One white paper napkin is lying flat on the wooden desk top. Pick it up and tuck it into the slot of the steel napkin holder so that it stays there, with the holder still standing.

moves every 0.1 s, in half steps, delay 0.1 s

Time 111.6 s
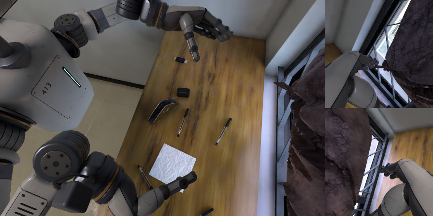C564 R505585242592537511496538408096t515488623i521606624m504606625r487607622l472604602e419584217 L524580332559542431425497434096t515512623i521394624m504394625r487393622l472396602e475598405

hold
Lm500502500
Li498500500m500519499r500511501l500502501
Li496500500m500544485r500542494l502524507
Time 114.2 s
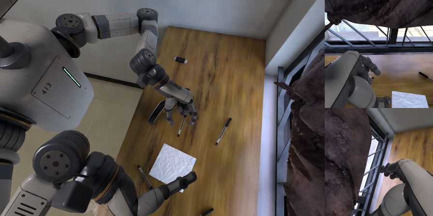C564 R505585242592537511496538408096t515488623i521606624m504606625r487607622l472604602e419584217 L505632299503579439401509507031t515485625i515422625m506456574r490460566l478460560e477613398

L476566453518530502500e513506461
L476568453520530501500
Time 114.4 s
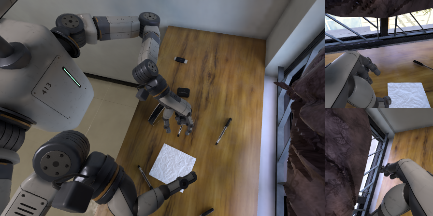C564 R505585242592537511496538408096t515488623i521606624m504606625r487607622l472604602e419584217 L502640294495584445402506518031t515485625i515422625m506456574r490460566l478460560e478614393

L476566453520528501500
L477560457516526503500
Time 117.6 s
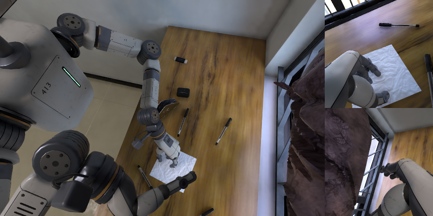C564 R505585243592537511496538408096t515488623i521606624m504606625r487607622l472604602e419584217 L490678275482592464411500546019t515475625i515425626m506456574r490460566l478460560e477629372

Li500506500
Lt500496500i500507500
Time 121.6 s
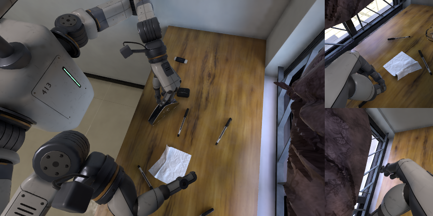C564 R505585242592537511496538408096t515488623i521606624m504606625r487607622l472604602e419584217 L488628320474593474428500570000t515458624i517447626m506456569r490459561l479460555e467601415

L499502548502510499500
L500502534500506500500t500496498
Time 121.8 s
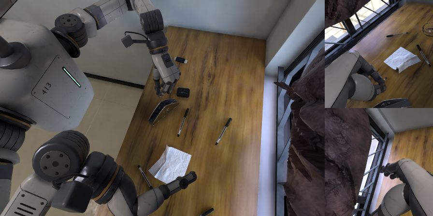C564 R505585242592537511496538408096t515488623i521606624m504606625r487607622l472604602e419584217 L488628328473593475432500573000t515458624i517447626m506456568r490459561l479460555e461600420

L499502520500504500500i501504499
hold
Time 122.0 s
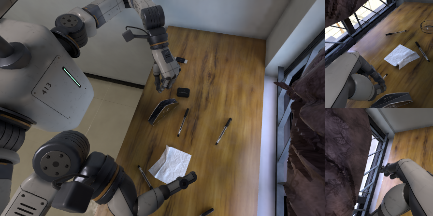C564 R505585242592537511496538408096t515488623i521606624m504606625r487607622l472604602e419584217 L487628331473593476434500575000t515458624i517447626m506456568r490459561l479460555e458599423

L500500500
hold
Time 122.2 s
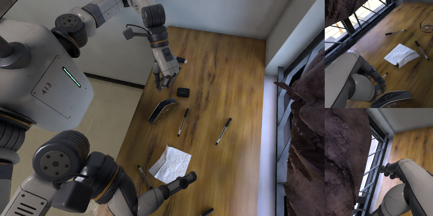C564 R505585242592537511496538408096t515488623i521606624m504606625r487607622l472604602e419584217 L487628333473593476434500576000t515458624i517447626m506456568r490459561l479460555e457599423

hold
L503512484500496500500t500500499i500501499m500500501
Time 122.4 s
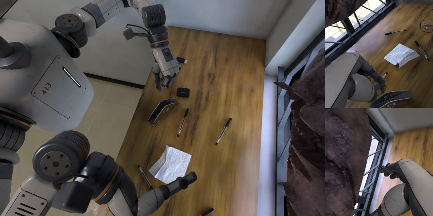C564 R505585242592537511496538408096t515488623i521606624m504606625r487607622l472604602e419584217 L487628333473593476435500576000t515458624i517447626m506456568r490459561l479460555e457599423

L506528459500488500500t500510501i499491501m500500503r500500502l500500502
L508544437501482502500t500518500i498483500m500500505r500499503l501501503
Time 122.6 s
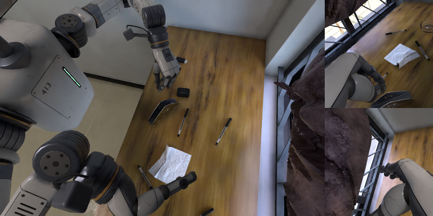C564 R505585242592537511496538408096t515488623i521606624m504606625r487607622l472604602e419584217 L488629331473593476434500575000t515459624i517447626m506456568r490459561l479460555e458600422

L510552424499478503500t500518500i498482500m500500505r500499503
L509554417498476501500t500511500m500500502r500500502l500501502
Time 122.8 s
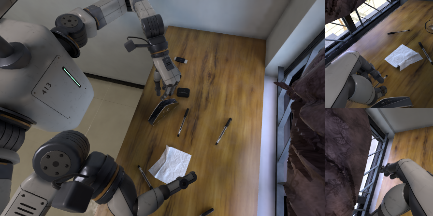C564 R505585242592537511496538408096t515488623i521606624m504606625r487607622l472604602e419584217 L489634325474593475429499570004t515467624i516439626m506456571r490459563l479461557e463602418

L509556417498476501500m500500501l500500502
L510556419498474501500i500499500r500501501e543540426
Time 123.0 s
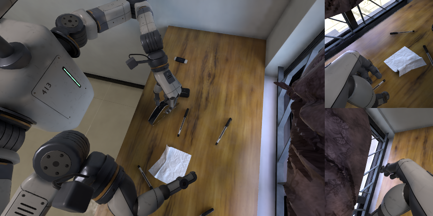C564 R505585242592537511496538408096t515488623i521606624m504606625r487607622l472604602e419584217 L490640315476593472423499564019t515477624i515429626m506456574r490458564l479461558e469607412

L509556417500474500500e540538419
L509556417500476500500t500499500r500501501
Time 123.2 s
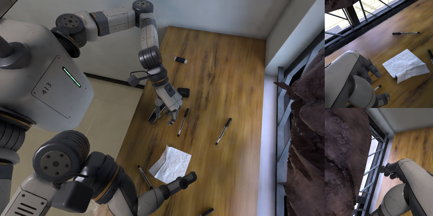C564 R505585242592537511496538408096t515488623i521606624m504606625r487607622l472604602e419584217 L491646306478592469417499556021t515478624i515428626m506456574r490459565l479461559e474611404

L508560420500476500500
L504564430500480500500
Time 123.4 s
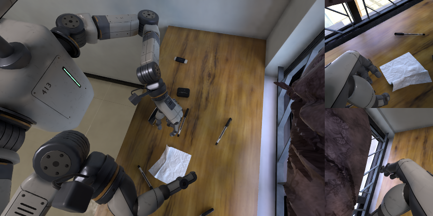C564 R505585242592537511496538408096t515488623i521606624m504606625r487607622l472604602e419584217 L492652297481592467413499549021t515478624i515428626m506456574r490460565l479461560e478616394

L499568441500486500500
L496568455500490500500
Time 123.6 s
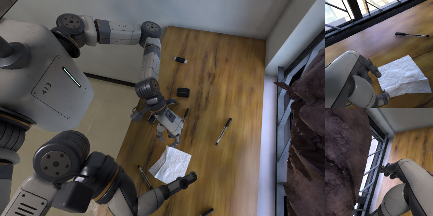C564 R505585242592537511496538408096t515488623i521606624m504606625r487607622l472604602e419584217 L493658289483592465409499542020t515477624i515428626m506456574r490460566l479461560e479621385

L493562471
L494552483
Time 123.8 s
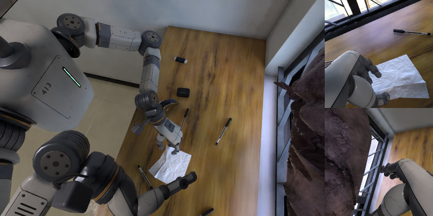C564 R505585242592537511496538408096t515488623i521606624m504606625r487607622l472604602e419584217 L493666284484592465408498538020t515477624i515428626m506456574r490460566l479461560e478626379

L494542489
L496534495
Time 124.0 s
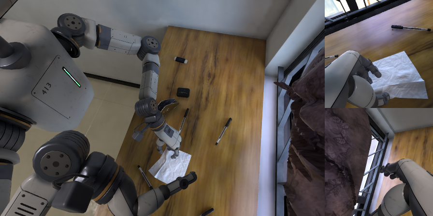C564 R505585242592537511496538408096t515488623i521606624m504606625r487607622l472604602e419584217 L492672281484592464407499538020t515477624i515428626m506456574r490460566l479461560e476629377

L497528499
L500516500e500500500
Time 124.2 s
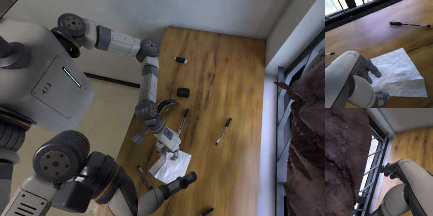C564 R505585242592537511496538408096t515488623i521606624m504606625r487607622l472604602e419584217 L491675281484592464407499538020t515477624i515428626m506456574r490460566l479461560e475631377

L500506500
hold
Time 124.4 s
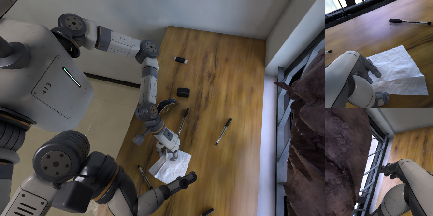C564 R505585242592537511496538408096t515488623i521606624m504606625r487607622l472604602e419584217 L491678281484592464407499538020t515477624i515428626m506456574r490460566l479461560e475632377

Li500501500
Lt500498500i500503500
Lt500495500i500506500
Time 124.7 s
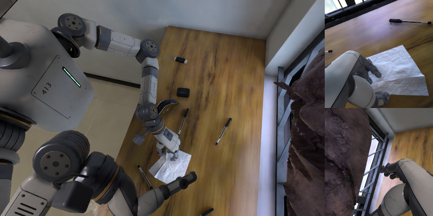C564 R505585242592537511496538408096t515488623i521606624m504606625r487607622l472604602e419584217 L491678281484592464407499538020t515477624i515428626m506456574r490460566l479461560e475631377

Li500507499
Lt500496500i500507499
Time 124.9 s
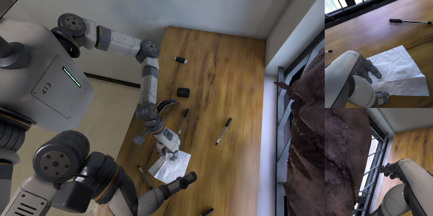C564 R505585242592537511496538408096t515488623i521606624m504606625r487607622l472604602e419584217 L491678281484592464407499538015t515474624i515432626m506456574r490460566l479461560e475631377

Lt500496500i500506500
Lt500496500
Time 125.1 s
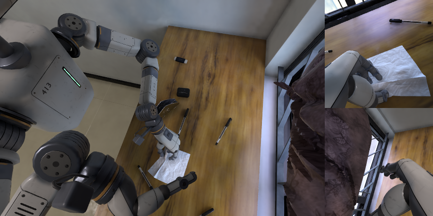C564 R505585242592537511496538408096t515488623i521606624m504606625r487607622l472604602e419584217 L491678281484592464407499538011t515472624i515436625m506456574r490460566l479461560e475631377

Lt500496500i500504500
Lt500496500i501506500
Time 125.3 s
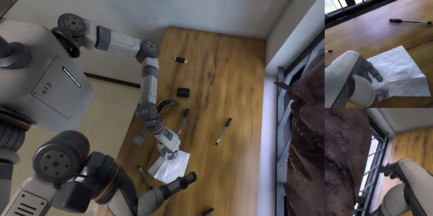C564 R505585242592537511496538408096t515488623i521606624m504606625r487607622l472604602e419584217 L491678281484592464407499538007t515469624i515439626m506456574r490460566l479461560e475631377

Lt500496500i501506500
Lt500496500i501506500
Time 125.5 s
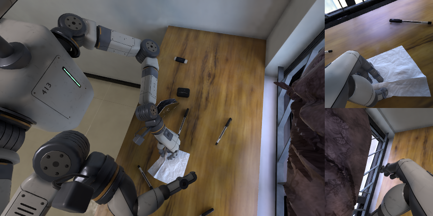C564 R505585242592537511496538408096t515488623i521606624m504606625r487607622l472604602e419584217 L491678281484592464407499538003t515467624i516442626m506456574r490460566l479461560e475631377

Lt500496500i501506500
Lt500496500i501506499
